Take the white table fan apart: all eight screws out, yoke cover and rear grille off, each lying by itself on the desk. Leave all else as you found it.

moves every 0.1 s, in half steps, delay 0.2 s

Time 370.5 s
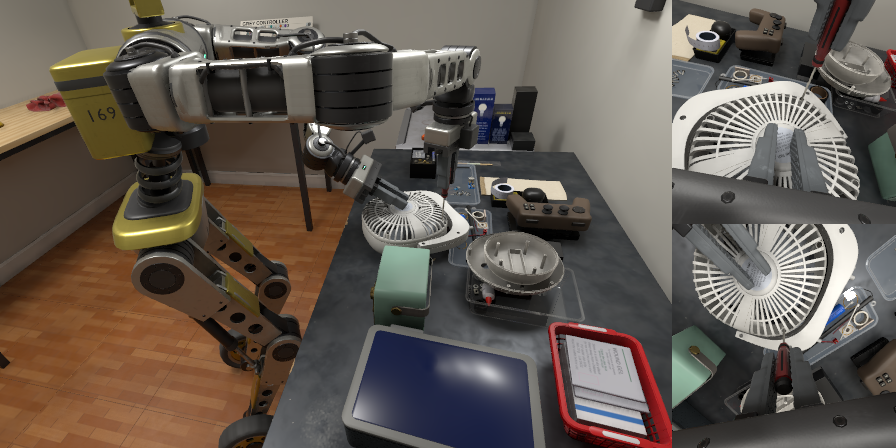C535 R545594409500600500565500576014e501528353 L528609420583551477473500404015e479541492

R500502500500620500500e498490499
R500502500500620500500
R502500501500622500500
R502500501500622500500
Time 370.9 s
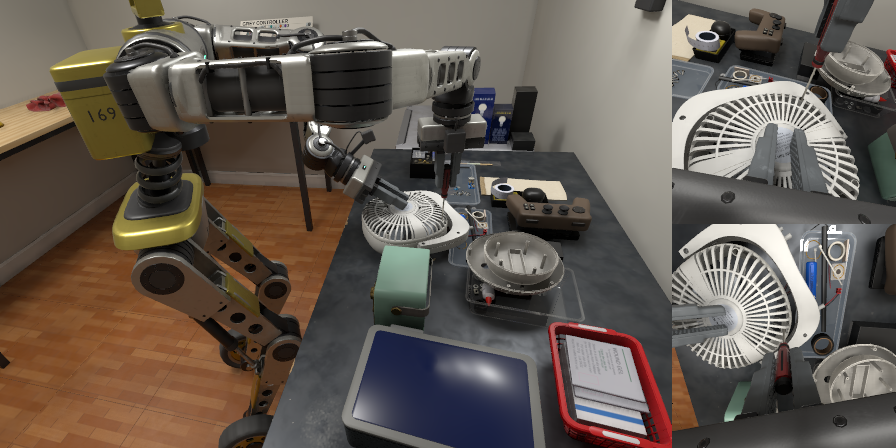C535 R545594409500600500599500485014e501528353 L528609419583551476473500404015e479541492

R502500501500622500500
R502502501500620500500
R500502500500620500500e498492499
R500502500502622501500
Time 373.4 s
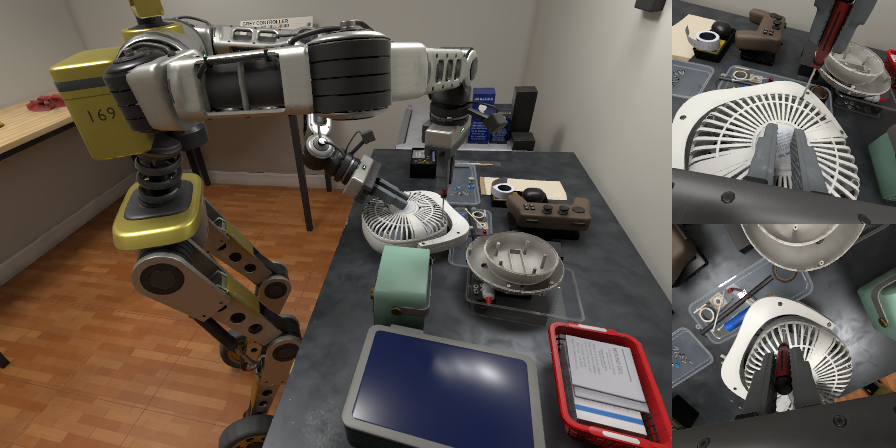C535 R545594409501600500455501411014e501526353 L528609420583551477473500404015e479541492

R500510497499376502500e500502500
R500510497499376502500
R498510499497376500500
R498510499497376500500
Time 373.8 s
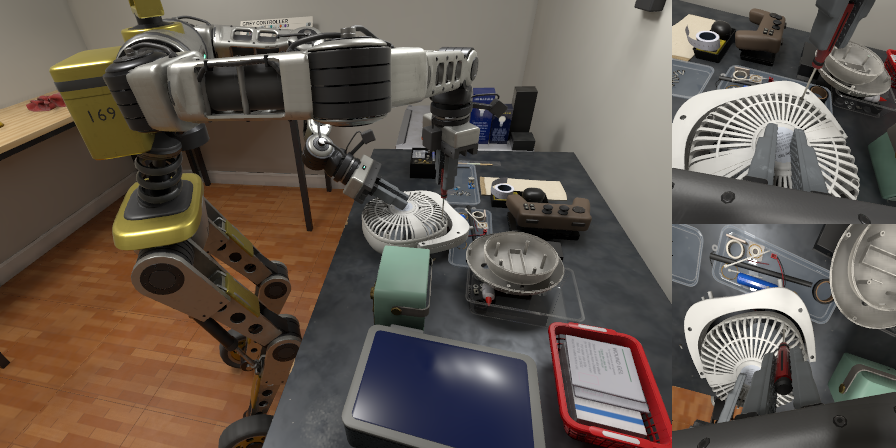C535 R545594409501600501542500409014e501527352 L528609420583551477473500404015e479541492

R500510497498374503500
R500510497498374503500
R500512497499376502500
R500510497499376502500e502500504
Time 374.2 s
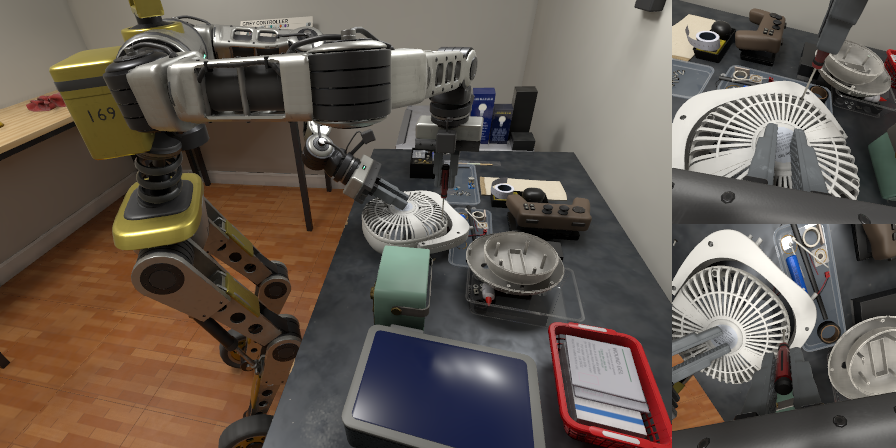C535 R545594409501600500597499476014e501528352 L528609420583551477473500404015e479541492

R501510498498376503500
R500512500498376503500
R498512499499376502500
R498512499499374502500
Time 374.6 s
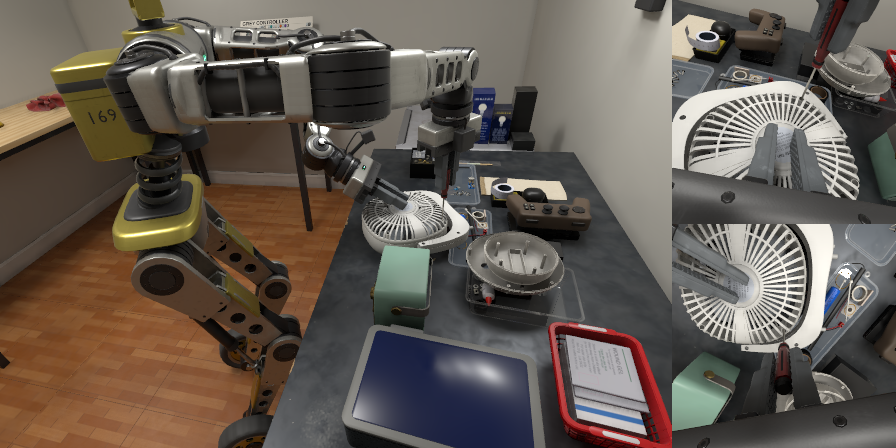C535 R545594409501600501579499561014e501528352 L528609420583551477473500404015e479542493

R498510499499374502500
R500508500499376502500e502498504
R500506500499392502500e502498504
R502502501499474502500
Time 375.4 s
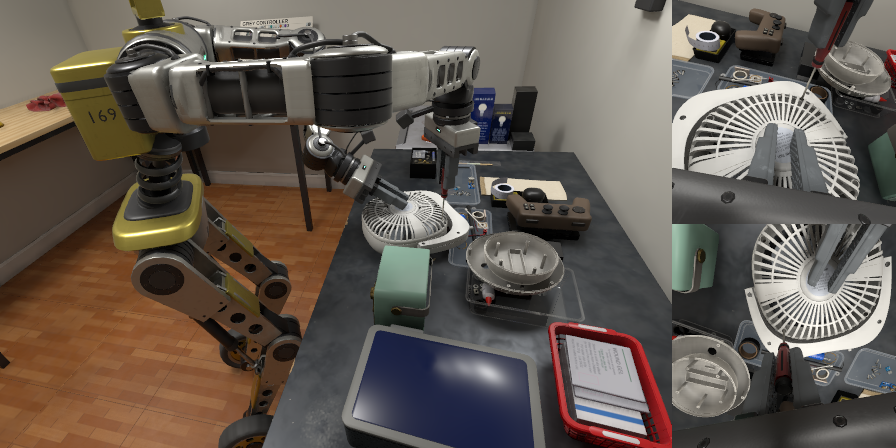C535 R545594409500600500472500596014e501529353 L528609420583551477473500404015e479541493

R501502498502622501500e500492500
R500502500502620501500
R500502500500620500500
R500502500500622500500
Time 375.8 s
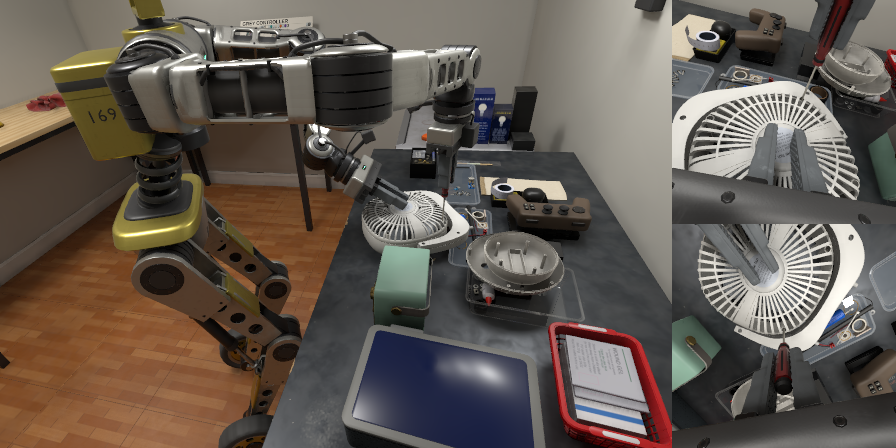C535 R545593409500600500565500576014e501528353 L528609420583551477473500404015e479541493

R501502498500622500500
R501500498500622500500
R500500500500620500500e498492499
R502500501500620500500
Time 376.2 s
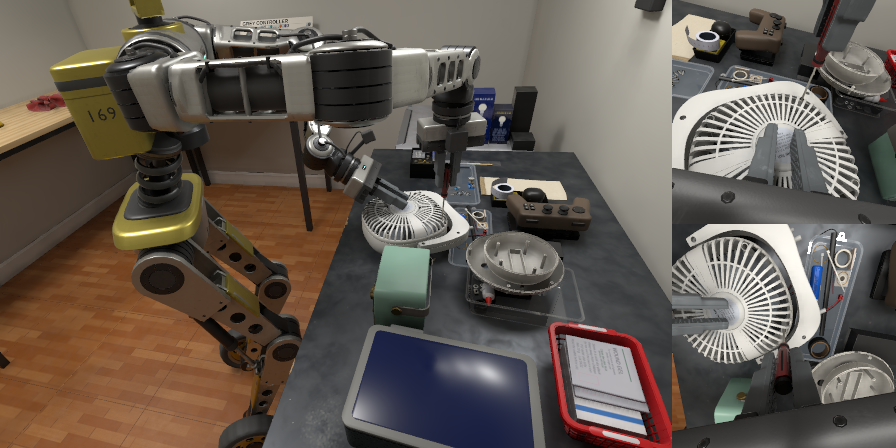C535 R545593409500600500600500496014e501527353 L528609420583551477473500404015e479541492

R502502501500622500500
R502502501500622500500
R502502501502620501500
R502502501502620501500e500490503
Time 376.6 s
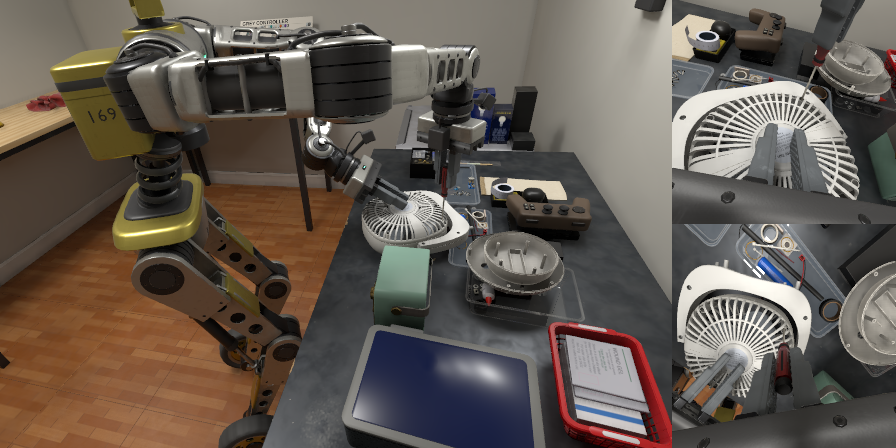C535 R545593409500600500559500420014e501526353 L528609420583551476473500404015e479541492

R502502501500622500500
R502500501500622500500
R501502498500622500500
R503502500500622500500
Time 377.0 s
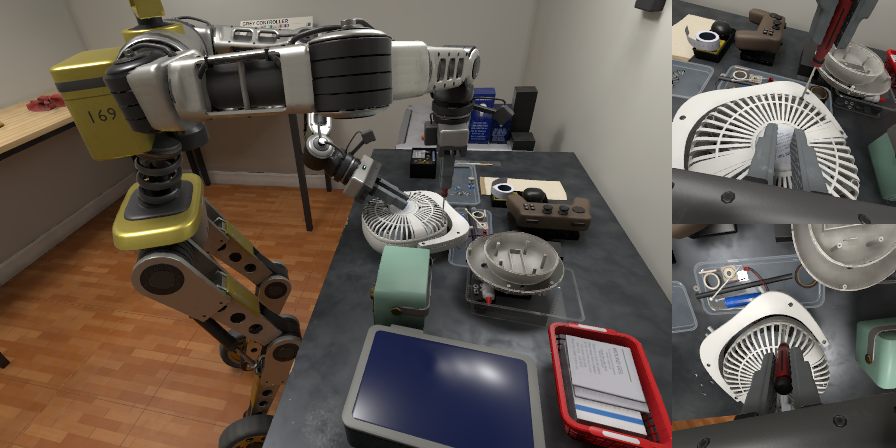C535 R545593409500600500474500403014e501525353 L528609420583551477473500404015e479541493

R502502501500620500500
R502504501502620501500e500492503
R501506498502614501500
R501508498500572500500
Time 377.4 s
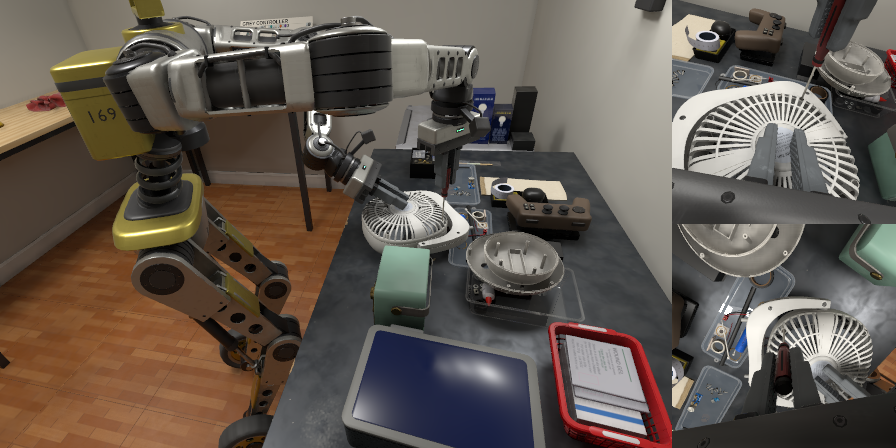C535 R545593409501600500409500460014e501525353 L528609420583551477473500404015e479541493

R498510499499526502500
hold
hold
R498512496500450503500
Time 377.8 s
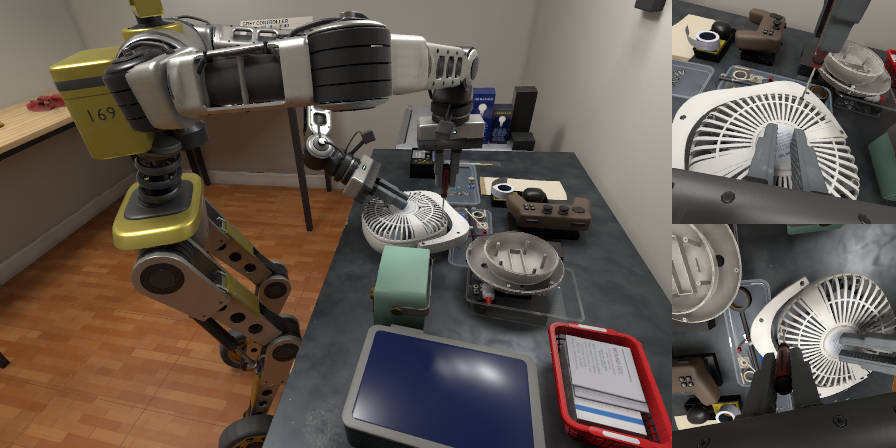C535 R545594409501600500401501513014e501524354 L528609420583551477473500404015e479541492

R497510498499400502500
R497510498499378502500
R498510499499376502500
R500510497499376502500
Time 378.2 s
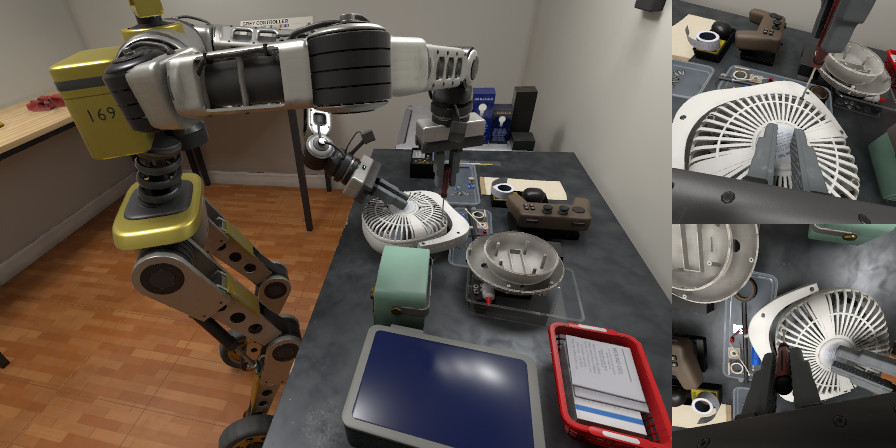C535 R545594409501600500402501479014e501524353 L528609420583551477473500404015e479541492

R498510499499376502500e500504500
R500510497499376502500e500502500
R498510499499376502500e500504500
R500510497499376502500
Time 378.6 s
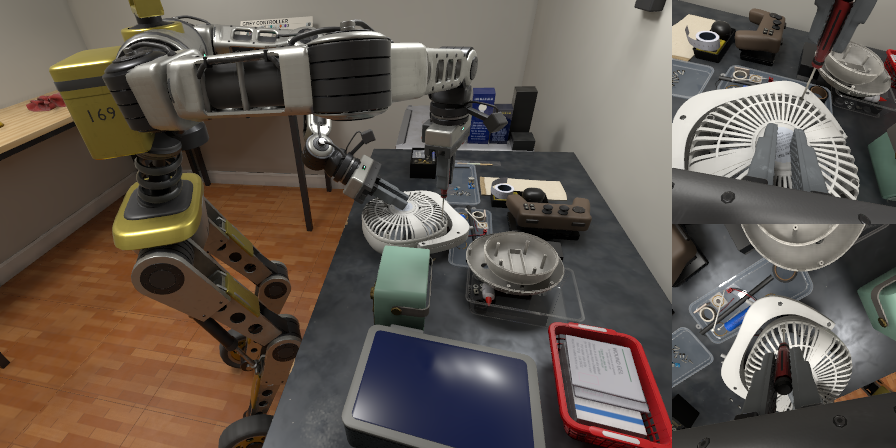C535 R544594409501600500455501411014e501525353 L528609420583551476473500404015e479541492

R500510497499374502500
R500510497499374502500
R498510499499376502500
R498510499499376502500
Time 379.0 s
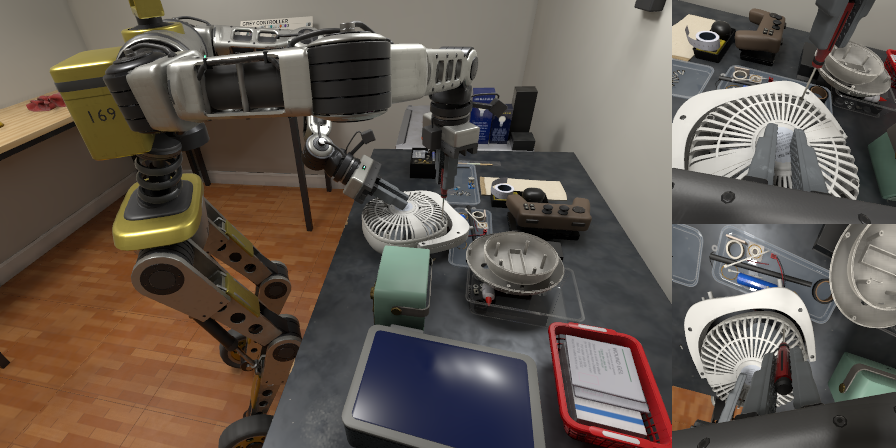C535 R545594409501600501542500409014e501526352 L528609420583551476473500404015e479541492

R500510497499376502500e500502500
R500510497498376503500
R500510497498376503500
R498510499499374502500
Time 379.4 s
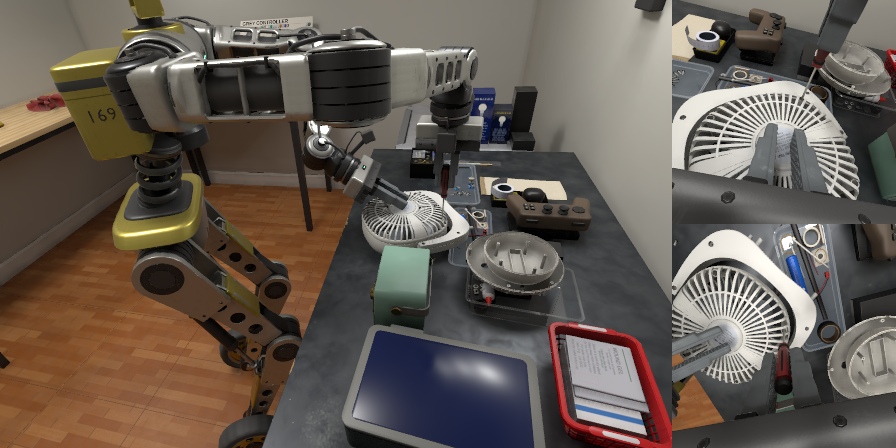C535 R545594409501600501597499476014e501527352 L528609420583551477473500404015e479541492

R498510499499374502500
R498510499498376503500
R500510500498376503500
R498510499498376503500e500500503
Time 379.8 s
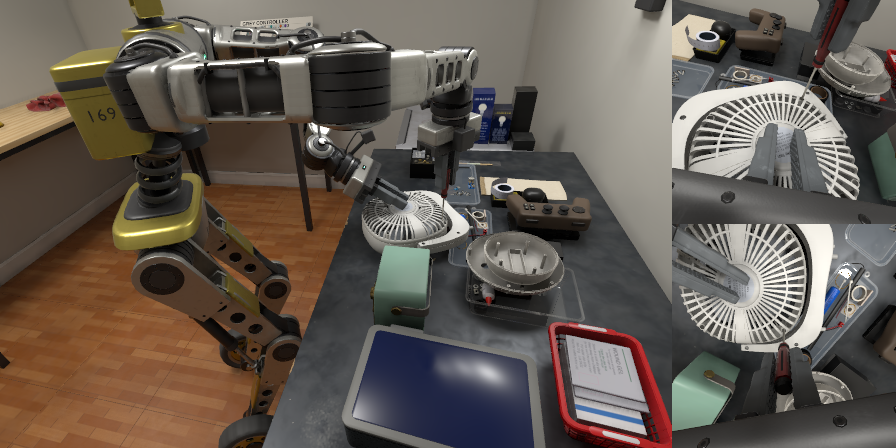C535 R545594409501600501586498552014e501528352 L528609420583551477473500404015e479541492

R498510499499376502500e502498504
R498508499499376502500
R500506500498390503500
R503502500498474503500
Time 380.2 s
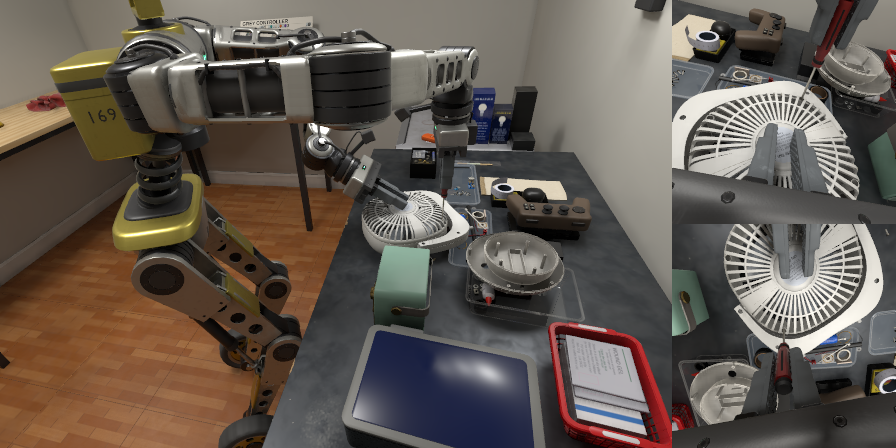C535 R545594409501600500502500600014e501528352 L528609420583551476473500404015e479542493

R503500500499564502500
R503498500502610501500
R501500498500620500500
R501500498500622500500e500494500
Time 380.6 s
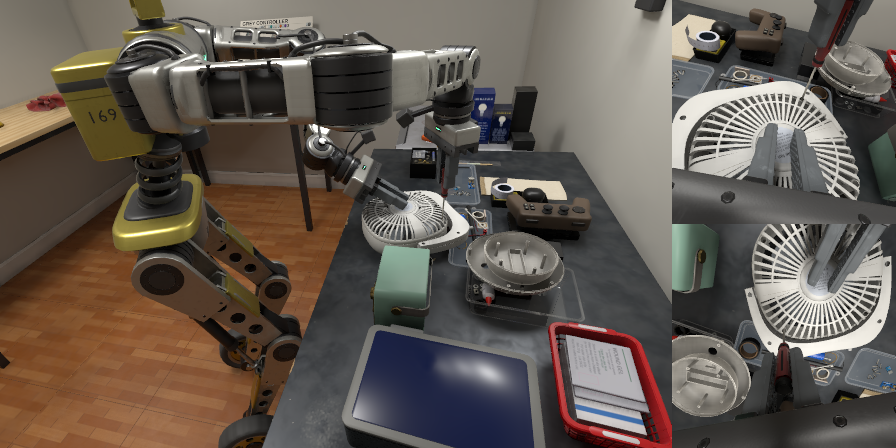C535 R545593409500600500482500598014e501528353 L528609420583551477473500404015e479541493

R501502498500620500500
R502500501502620501500
R502502501502622501500e498494499
R503502500500622500500
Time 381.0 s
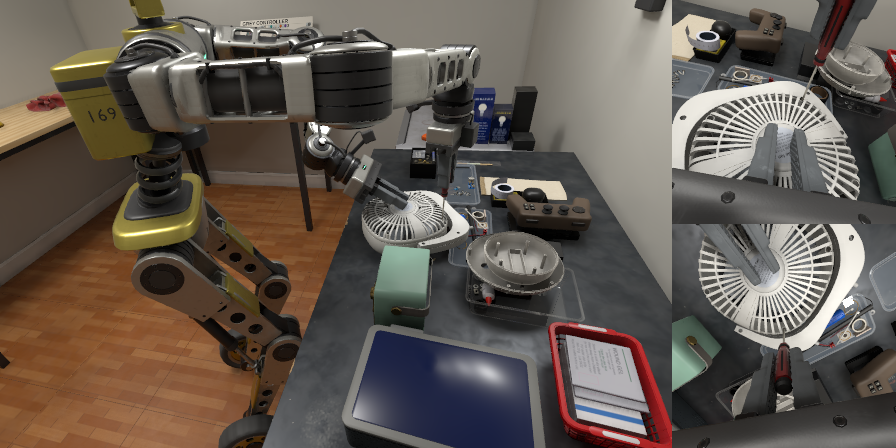C535 R545593409500600500565500576014e501528353 L528609420583551477473500404015e479541493

R500502500500620500500
R500502500500620500500
R500500500500622500500
R500500500500622500500e500488503
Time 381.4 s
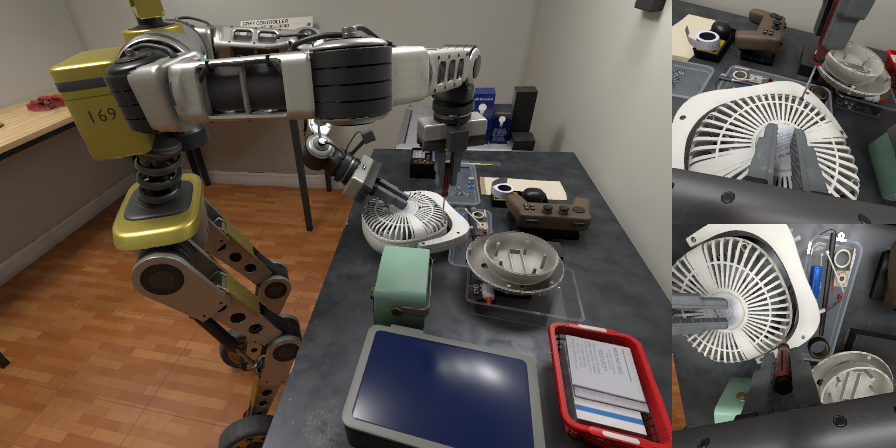C535 R545593409500600500600500497014e501527353 L528609420583551477473500404015e479541493

R500502500500622500500
R502502501500620500500
R502502501502620501500
R503502500502622501500
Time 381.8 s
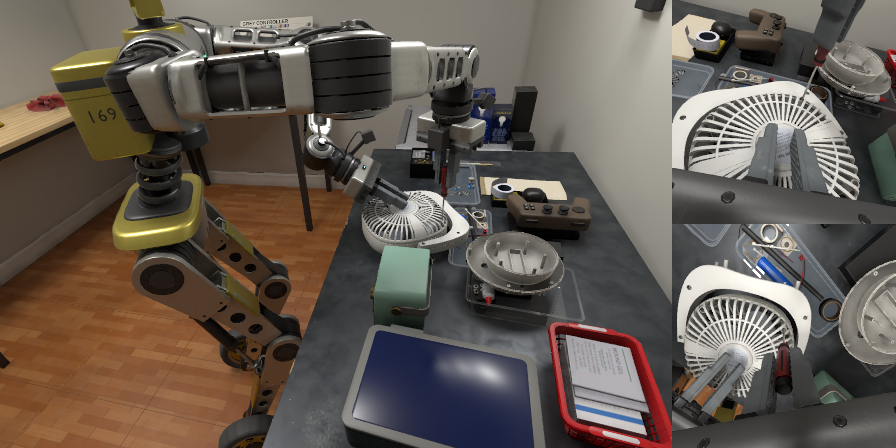C535 R545593409500600500568500427014e501525353 L528609420583551477473500404015e479541493

R503502500500622500500
R502502501500622500500
R502502501500620500500e499488502
R503502500502620501500
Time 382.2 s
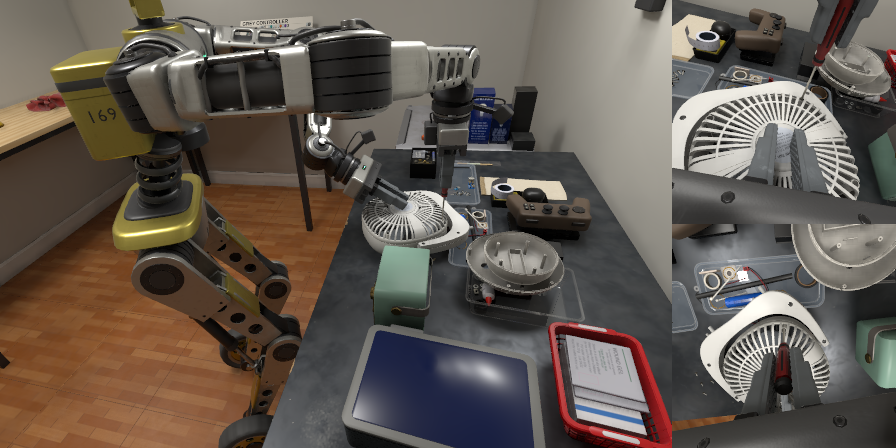C535 R545593409500600500474500403014e501525353 L528609420583551477473500404015e479541493

R503500500502622501500
R501502498499622502500
R500506500499614502500
R500508500500572500500
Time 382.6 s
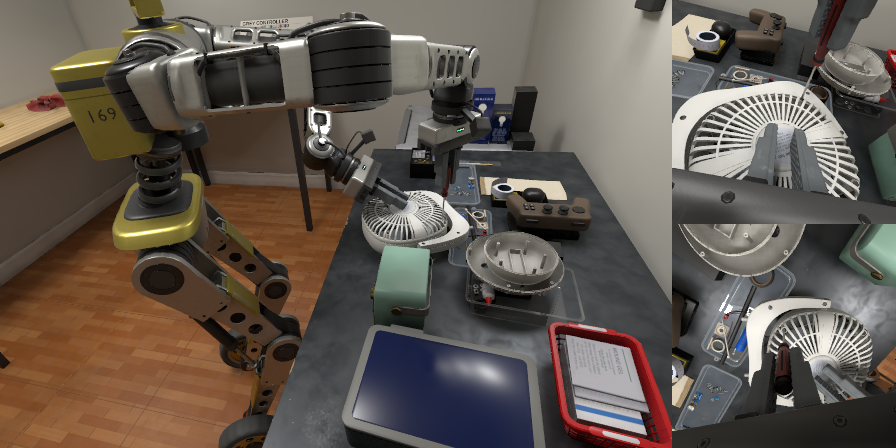C535 R545593409500600500408501460014e501524354 L528609420583551477473500404015e479541493

R498512499
R498512499502504501500
hold
hold
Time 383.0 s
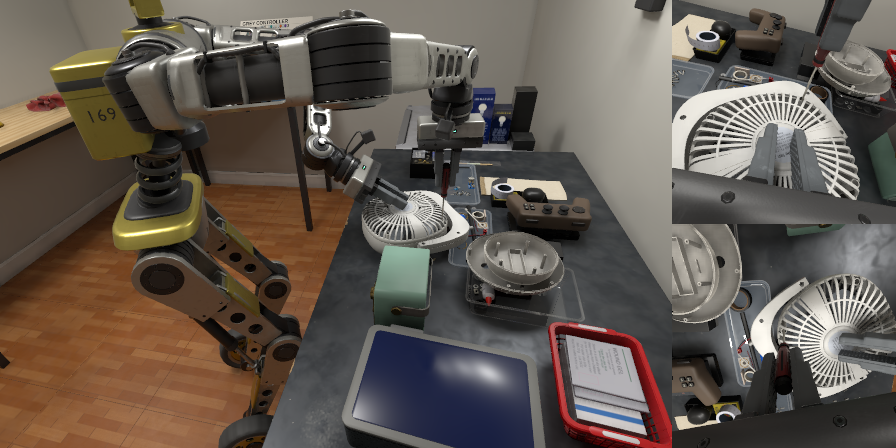C535 R545593409501600500401501513014e501523354 L528609420583551477473500404015e479541492

R502506501
R503500502
R505500504
R503502500500490500500
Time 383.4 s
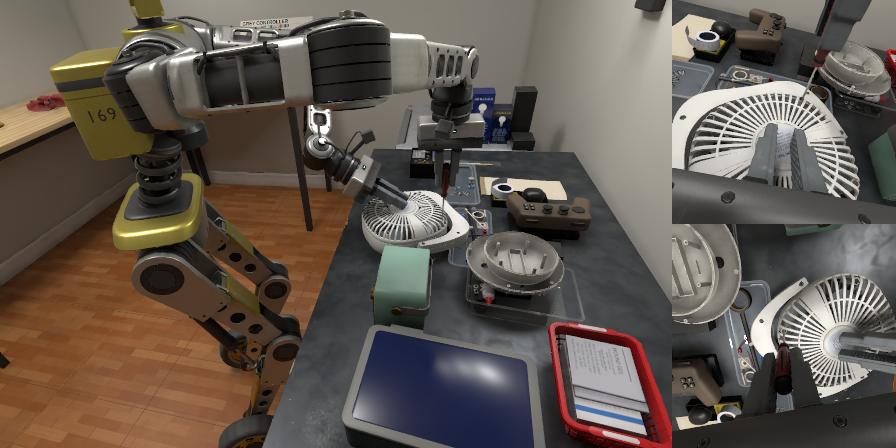C535 R545593409500600500401500514014e501523354 L528609420583551477473500404015e479541492

R498508499500452500500
R497510498500410500500
R497510498500390500500e500502497
R497510498499392502500
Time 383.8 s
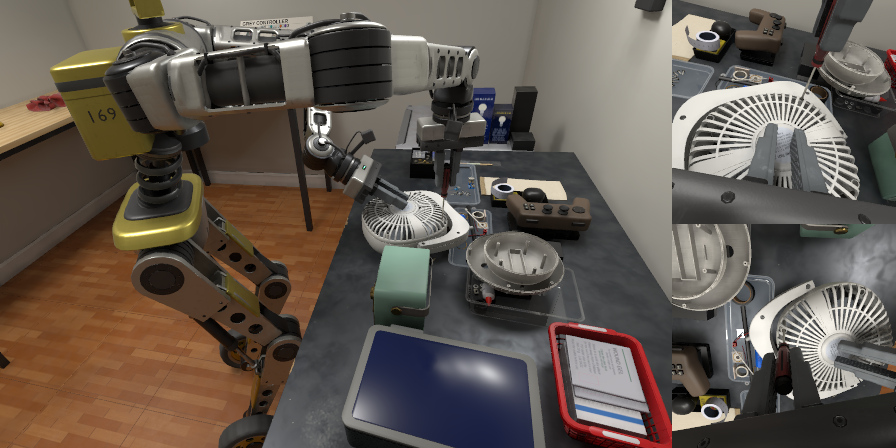C535 R545594409501600500401501490014e501524354 L528609420583551477473500404015e479541493

R498510499499430502500
hold
hold
hold
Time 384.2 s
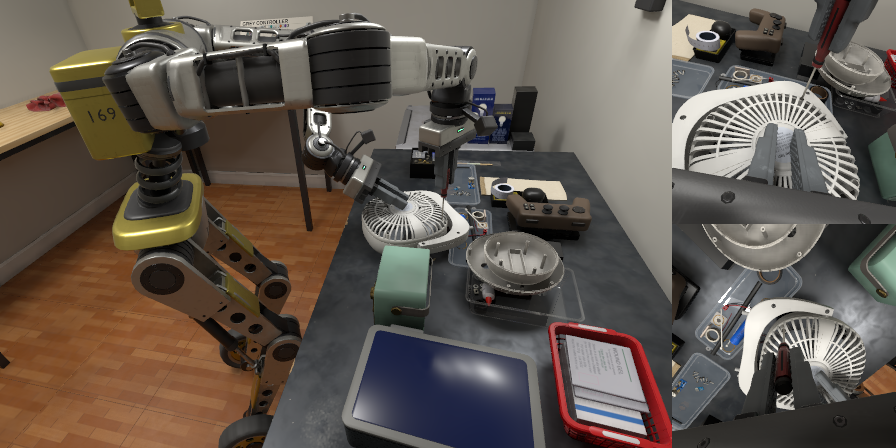C535 R545594409501600500424501436014e501524353 L528609420583551477473500404015e479541492

R500510497500454503500
R500510497499408502500
R500510497499390502500
R498510499499388502500
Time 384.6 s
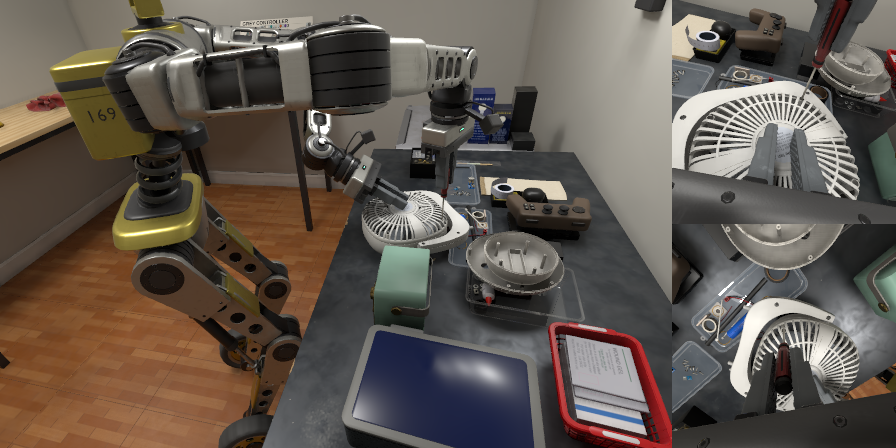C535 R545594409501600501441501419014e501524353 L528609420583551477473500404015e479541492

R500510497499386502500
R500510497499386502500e500502500
R500512497499388502500
R498512499498388503500
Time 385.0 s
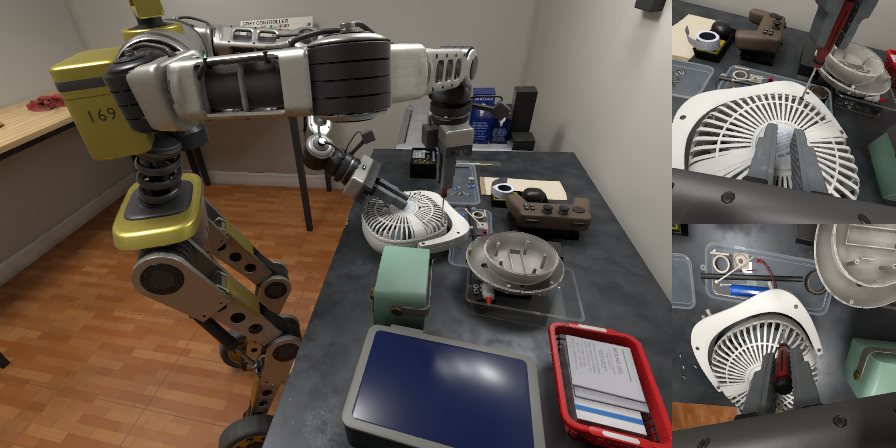C535 R544594409501600501519500402014e501526352 L528609420583551477473500404015e479541492

R500512497498388503500
R500510497499386502500
R500510497499386502500
R498510499499388502500
